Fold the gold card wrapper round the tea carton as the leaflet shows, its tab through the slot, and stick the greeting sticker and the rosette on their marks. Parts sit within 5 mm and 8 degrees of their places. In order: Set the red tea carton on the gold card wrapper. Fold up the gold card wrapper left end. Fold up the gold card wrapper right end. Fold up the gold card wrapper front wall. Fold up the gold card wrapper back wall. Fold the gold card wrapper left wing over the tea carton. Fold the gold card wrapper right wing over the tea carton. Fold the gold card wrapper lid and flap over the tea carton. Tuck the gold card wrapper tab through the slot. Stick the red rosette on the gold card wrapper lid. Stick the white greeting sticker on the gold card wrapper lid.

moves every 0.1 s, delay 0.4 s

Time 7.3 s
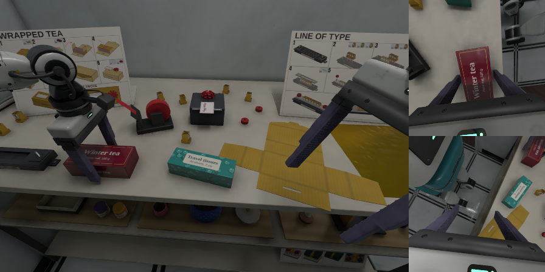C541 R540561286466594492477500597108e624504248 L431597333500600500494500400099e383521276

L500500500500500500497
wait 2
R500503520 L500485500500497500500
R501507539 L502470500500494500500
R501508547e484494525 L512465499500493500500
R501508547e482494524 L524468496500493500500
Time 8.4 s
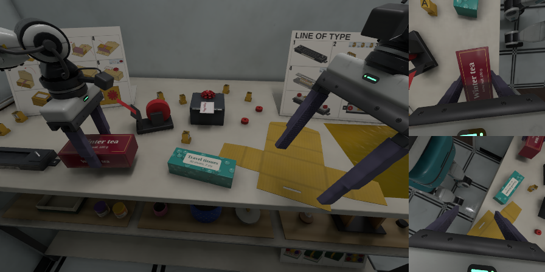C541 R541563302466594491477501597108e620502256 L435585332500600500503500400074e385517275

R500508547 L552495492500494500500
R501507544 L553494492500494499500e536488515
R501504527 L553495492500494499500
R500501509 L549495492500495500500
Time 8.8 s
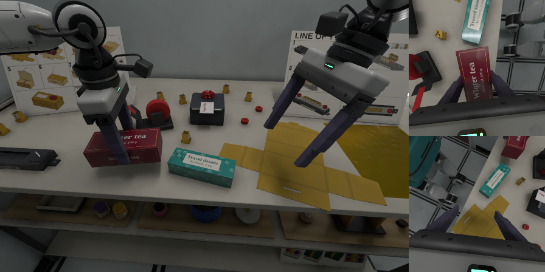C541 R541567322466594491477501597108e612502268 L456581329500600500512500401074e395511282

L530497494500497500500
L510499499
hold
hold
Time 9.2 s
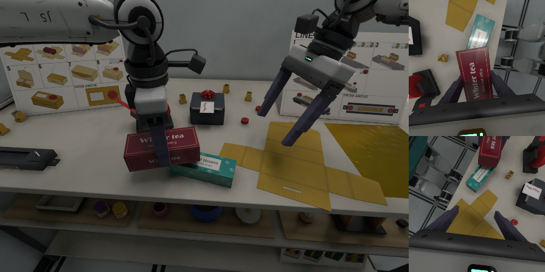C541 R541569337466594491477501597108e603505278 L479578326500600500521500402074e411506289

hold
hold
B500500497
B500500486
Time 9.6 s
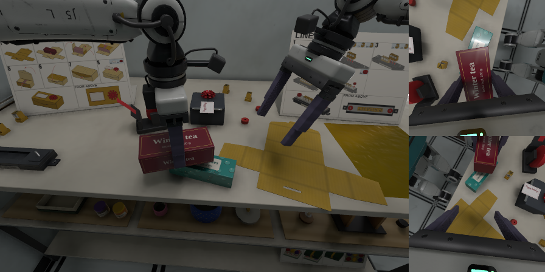C541 R541569337466594492477500597108e603505278 L484578325500600500523500403074e417505291

B500500472
B500500458
R502500500 L501499500 B500500447
L501499500 B500500438
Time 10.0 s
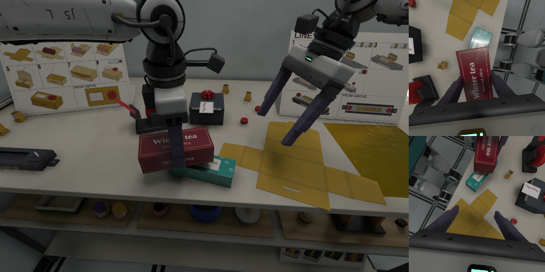C541 R541569337466594492477500597108e603505279 L484578325500600500523500403074e417505291

B500500431
B500500429
R500500499 L501500500 B500500430
B500500434
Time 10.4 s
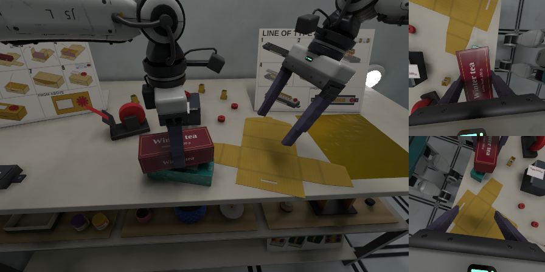C541 R542569337466594492477500597108e602505281 L484578325500600500523500403074e415505289

R500500500 B500500440
B500500450
L499499500 B500500462
R499500500 B500500476
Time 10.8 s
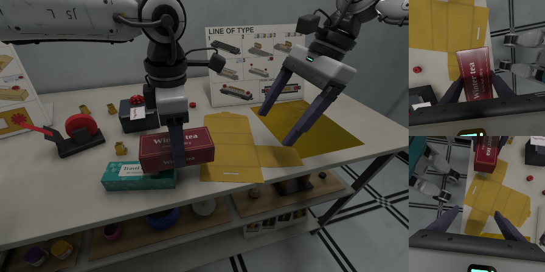C541 R542569337466594492477500597108e602505281 L484578325500600500523500403074e415505289

B501500490
R498500500 L498500499 B510500493
L498500500500500499500 B525500485
B538499475
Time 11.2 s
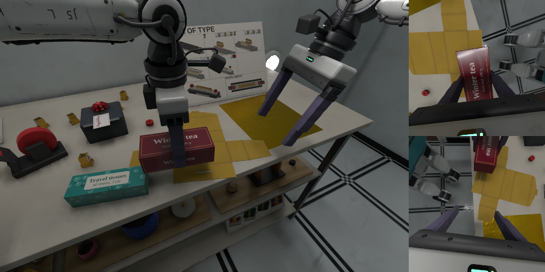C541 R542569337466594492477500597108e603505279 L484578325499600500523500403074e417505291

R502502503 B544499471
L502500500 B539499475
B525499484
R499499498 L499499498
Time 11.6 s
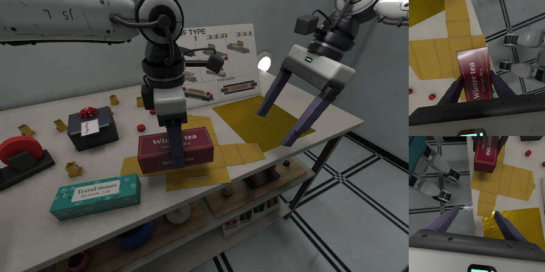C541 R541569337466594493477500597108e603505278 L484578325500600501523500403074e416505288

hold
hold
hold
hold
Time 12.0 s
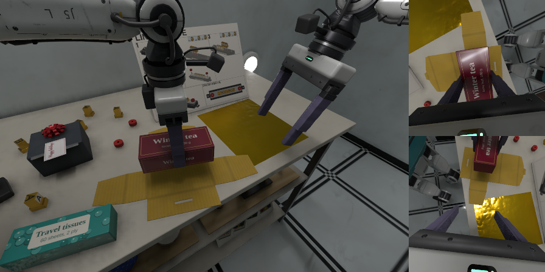C541 R541570337466594492477500597108e603505277 L484578325500600500523499403074e417505290

L500499500
hold
hold
L500517500
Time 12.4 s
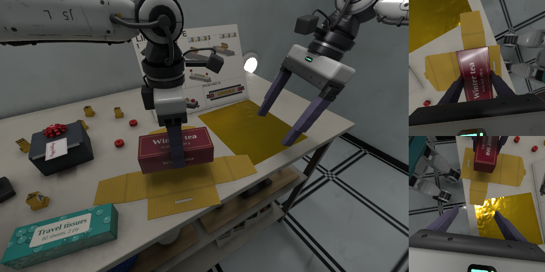C541 R541569337466594492477500597108e603505278 L484578325500600500523500403074e417505291

L500534500
L499539500
L500533500
L500523500
L500514500
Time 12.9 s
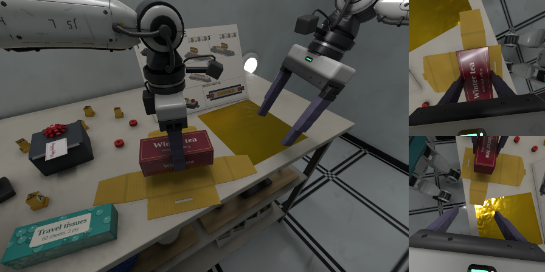C541 R541569337466594492477500597108e603505278 L484583325500600500523500403074e416506292

L500507500
L500503500500500500526
hold
hold
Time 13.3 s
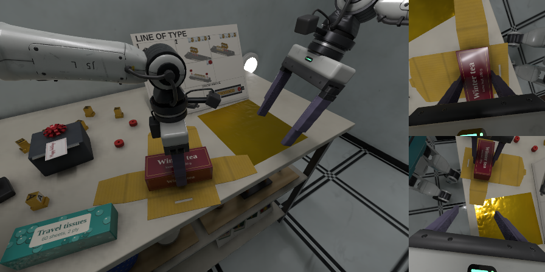C541 R541569337466594492477500597108e603505278 L483596325500600500523500403074e416513294

hold
hold
hold
R499501500500500501520 L500496500
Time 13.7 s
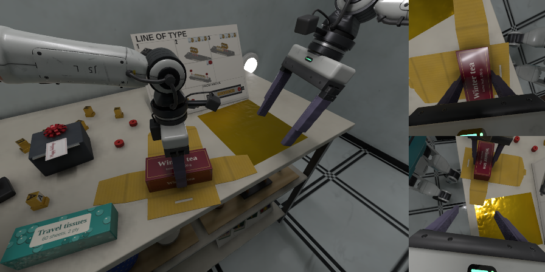C541 R541569337466594492477500597108e603505278 L483597325500600500523500403075e416514295

R496508499498500507500 L500481500
R492515498497500513500 L498465500500500500508
R490518498496500516500 L489464497e490481488
R489518498496500517500 L477471493
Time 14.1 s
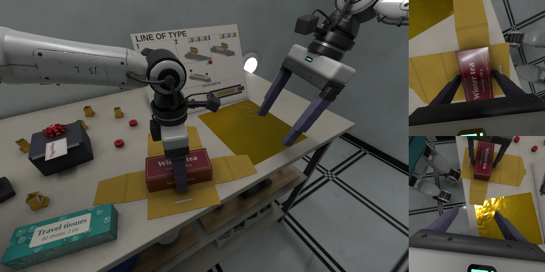C541 R541569337466594492477500597108e603505278 L483597325500600500523500403100e416514295

R490518498496500517500 L465484490
R490518498496500517500 L458495488
R489518498496500517500 L454501488
R490516498497501516500 L456505488
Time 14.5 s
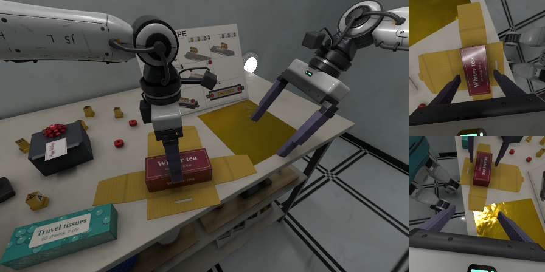C541 R537576336449585487477500597128e607512279 L480584324500600500523500403101e414508292

R495510499498501509500 L469519491
R499504500499500503500 L483531495
L493524498e496506500
L498508499e501499500
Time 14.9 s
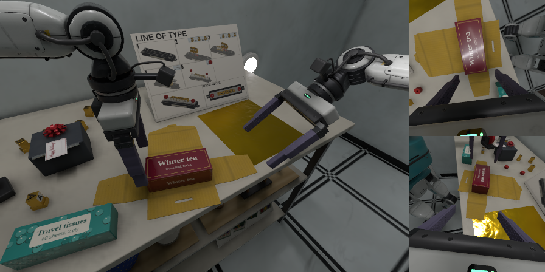C541 R533584335429568483477500597128e612525279 L462582319501600500523500403108e398508283

hold
hold
L500511501
L499521500
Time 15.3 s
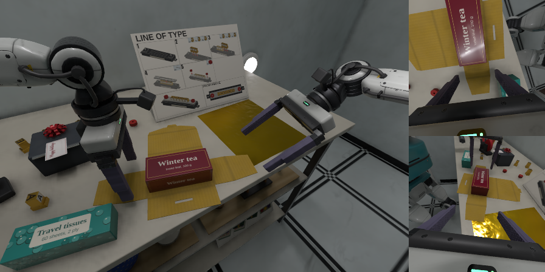C541 R532585335425564482477500597128e613530279 L455591317500600500523500403108e390513279

R500500500 L499520499
L500513500
L500510500
L500509500
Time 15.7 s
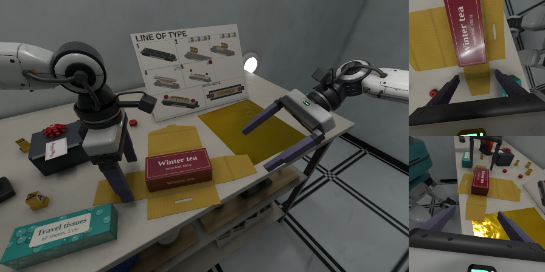C541 R532585335425564482477500597128e613529280 L455594317500600500523500403108e391513280

L500505500
hold
hold
L500502500
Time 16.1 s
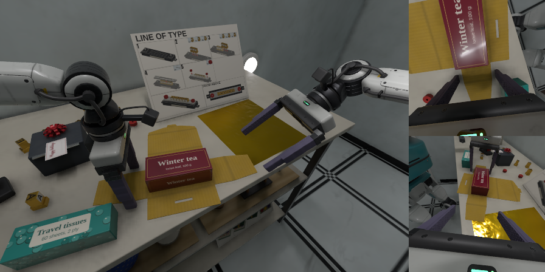C541 R532585335425564482477500597128e613529280 L454600317500600500523500403107e390516281

L500501500500500500478
L500500500
hold
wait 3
R501500503 L501500500
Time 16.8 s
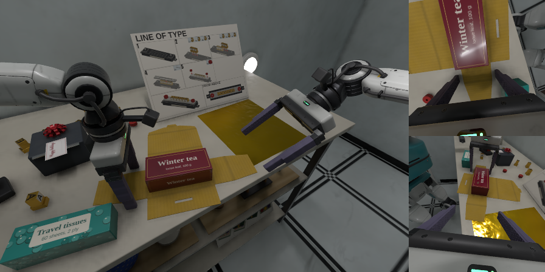C541 R532585335425564482477500597128e613529280 L454600317500600500523500403108e391516281

R506499516500496500500 L505500502500498500500
R509499527500492500500e469502525 L509500505500496500500
R506500520500494500500e475502520 L510500506500495500500
L510499505500495501500
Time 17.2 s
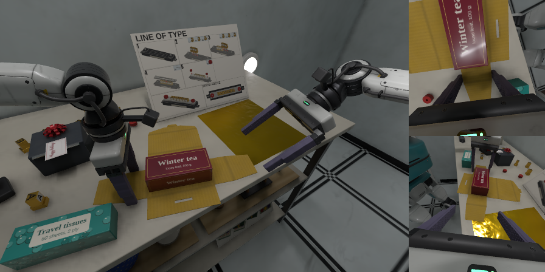C541 R532585335425564482477500597128e613529280 L454600317500600500523500403087e391516281

R500500500 L507497503498497507500
L503496502496499513500
L501496501495500516500
L500495500495500516500
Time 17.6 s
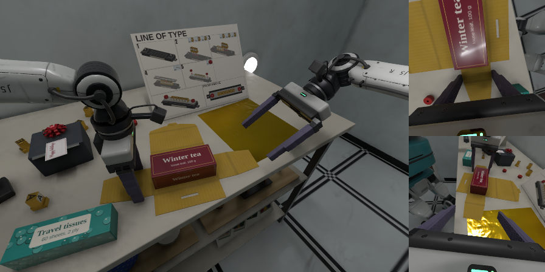C541 R535585343427564477470500595128e604531287 L458600319499600500529500404087e394516283

L501495500495500517500
L501495500494500517500
L502495501494501516500
L502496501495501516500
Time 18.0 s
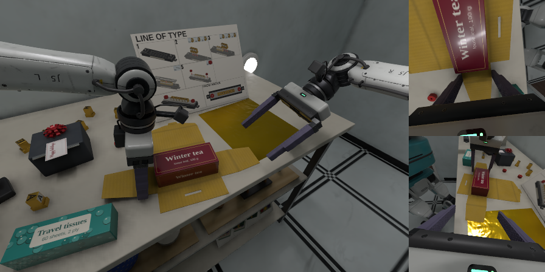C541 R535585343427564477470500595128e604531287 L459598320480598494530500405087e406513290

L502496501495500517500
L503496501495500517500
L503496501495501516500
L503497500496501515500
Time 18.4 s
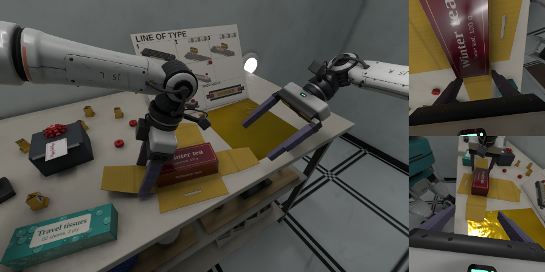C541 R535585343427564477470500595128e604531287 L460596320456589486530499405087e424512296

L502498500497500509500
L501500500499500503500
hold
hold
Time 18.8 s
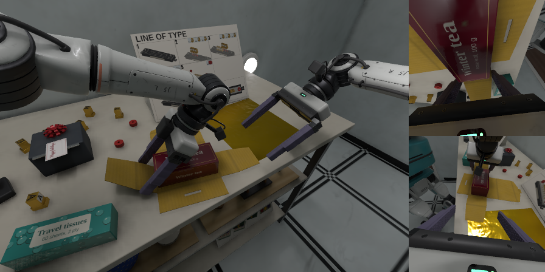C541 R535585343427564477470500595128e604531287 L461594320435573479530500405087e442517299

L500500500500500499522
hold
hold
hold
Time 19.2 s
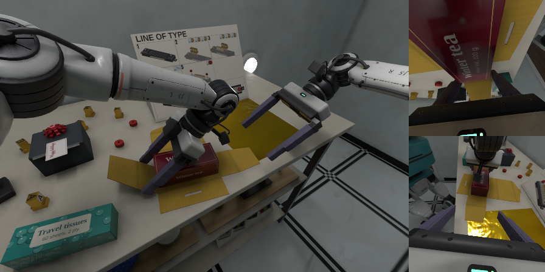C541 R535585343427564477470500595128e604531287 L462594320431569478530500405087e448519300

hold
hold
L500497500e501495498
L499481500502500495500e488479494
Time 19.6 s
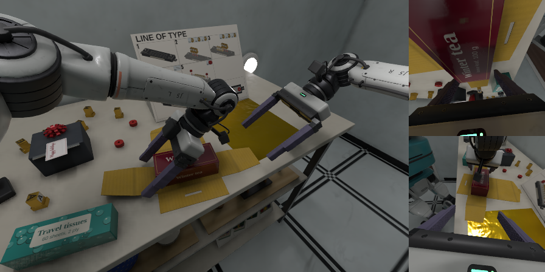C541 R535585343427564477470500595128e604531287 L462594320432570478530500405109e448519300

L500465501504500489500e478461487
L513465504505500485500e483464486
L530474509505500484500e495480491
L544487514504500485500e510495498
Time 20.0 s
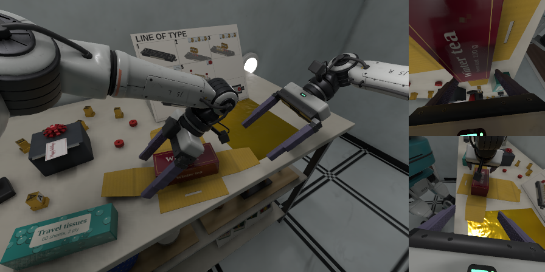C541 R535585343427564477470500595128e604531287 L462592320432570478530500405109e448518299

L552496516504500486500e522504501
L555501517504500487500e528509501
L555501518504500487500
L556501518504500486500
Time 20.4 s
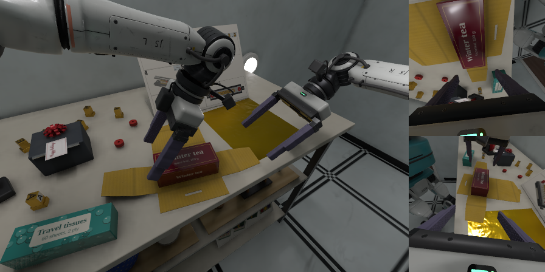C541 R535585343427564477470500595128e604531287 L470579323450585485530500405109e442505295

L556502517505500486500
L553507517505500486500
L547514516505500485500
L530527511506500484500
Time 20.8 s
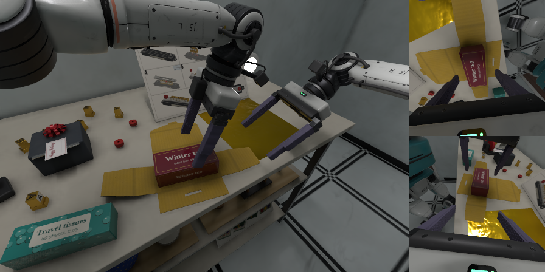C541 R535585343427564477470500595128e604531287 L494578330468594489530500405109e453508295

L512536504506500486500
L501525500503500491500
L500509500
hold
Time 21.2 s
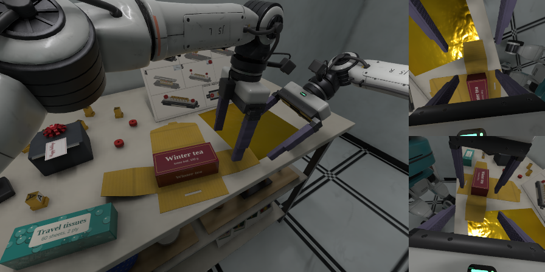C541 R535585343427564477470500595128e604531287 L516583337489599496530499405109e463514294

hold
hold
hold
L499500499
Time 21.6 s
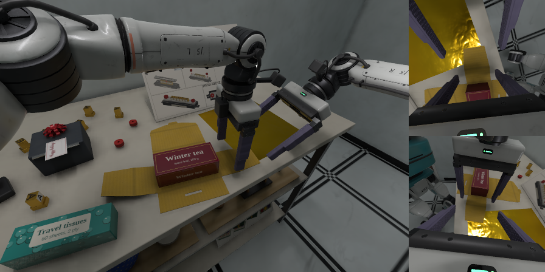C541 R535585343427564477470500595128e604531287 L517591338500600500530500405109e454516298

hold
hold
hold
L500513500
L501524499
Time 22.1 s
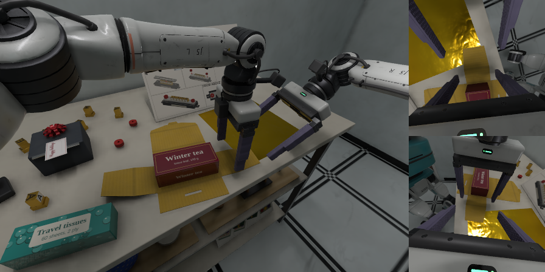C541 R535585343427564477470500595128e604531287 L517591337500600500530500405109e454516298

L501523499
L500514500
L500506500
hold
hold
